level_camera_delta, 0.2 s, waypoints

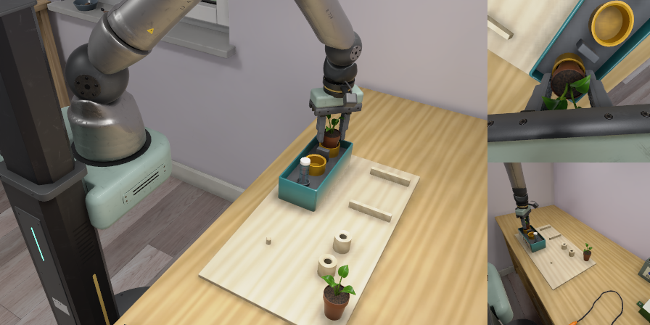R 211 620 945, 0 100 0, -98 0 -21, 43. Camera 722, 0 60 80, 100 0 0

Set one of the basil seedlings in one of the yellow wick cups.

R500501500499500500515
